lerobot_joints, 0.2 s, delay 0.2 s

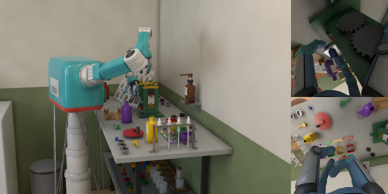R joints 84 92 -41 119 124 -113 43, 308 -351 347, -1 0 -100, 97 26 -1, 31, tips 0 -21 123, -17 0 87, 0 23 123, -25 0 123. L joints 67 48 -59 103 -87 60 68, 464 59 133, 6 -60 -80, 100 8 2, 126, tips 0 98 105, 48 0 123, 0 -99 106, 6 0 114. Torso joints 460. Base. Camera -678 -2239 646, 46 87 -21, 89 -47 0
{"right_j1.pos": 83.9, "right_j2.pos": 91.7, "right_j3.pos": -41.3, "right_j4.pos": 119.5, "right_j5.pos": 123.8, "right_j6.pos": -112.9, "right_j7.pos": 42.6, "right_grip.pos": 25, "right_thumb_x.pos": 0.0, "right_thumb_y.pos": -21.4, "right_thumb_z.pos": 122.7, "right_index_x.pos": -16.7, "right_index_y.pos": 0.0, "right_index_z.pos": 87.1, "right_middle_x.pos": 0.0, "right_middle_y.pos": 23.3, "right_middle_z.pos": 123.3, "right_ring_x.pos": -25.2, "right_ring_y.pos": 0.0, "right_ring_z.pos": 123.3, "left_j1.pos": 67.3, "left_j2.pos": 47.9, "left_j3.pos": -59.3, "left_j4.pos": 103.3, "left_j5.pos": -87.0, "left_j6.pos": 60.3, "left_j7.pos": 67.6, "left_grip.pos": 100, "left_thumb_x.pos": 0.0, "left_thumb_y.pos": 98.3, "left_thumb_z.pos": 105.2, "left_index_x.pos": 47.8, "left_index_y.pos": 0.0, "left_index_z.pos": 123.3, "left_middle_x.pos": 0.0, "left_middle_y.pos": -98.5, "left_middle_z.pos": 106.3, "left_ring_x.pos": 5.6, "left_ring_y.pos": 0.0, "left_ring_z.pos": 113.8, "t1.pos": 459.7, "forward.pos": 0.0, "left.pos": 0.0, "turn_left.pos": 0.0}

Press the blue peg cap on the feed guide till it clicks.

{"right_j1.pos": 83.8, "right_j2.pos": 91.8, "right_j3.pos": -41.3, "right_j4.pos": 119.5, "right_j5.pos": 123.8, "right_j6.pos": -112.8, "right_j7.pos": 42.5, "right_grip.pos": 25, "right_thumb_x.pos": 0.0, "right_thumb_y.pos": -21.5, "right_thumb_z.pos": 122.6, "right_index_x.pos": -16.7, "right_index_y.pos": 0.0, "right_index_z.pos": 87.4, "right_middle_x.pos": 0.0, "right_middle_y.pos": 23.4, "right_middle_z.pos": 123.3, "right_ring_x.pos": -25.7, "right_ring_y.pos": 0.0, "right_ring_z.pos": 123.2, "left_j1.pos": 69.7, "left_j2.pos": 48.4, "left_j3.pos": -59.9, "left_j4.pos": 103.5, "left_j5.pos": -86.4, "left_j6.pos": 63.5, "left_j7.pos": 69.0, "left_grip.pos": 100, "left_thumb_x.pos": 0.0, "left_thumb_y.pos": 98.3, "left_thumb_z.pos": 105.1, "left_index_x.pos": 47.9, "left_index_y.pos": 0.0, "left_index_z.pos": 123.3, "left_middle_x.pos": 0.0, "left_middle_y.pos": -99.0, "left_middle_z.pos": 105.8, "left_ring_x.pos": 9.7, "left_ring_y.pos": 0.0, "left_ring_z.pos": 111.7, "t1.pos": 459.7, "forward.pos": -0.1, "left.pos": 0.0, "turn_left.pos": 0.0}
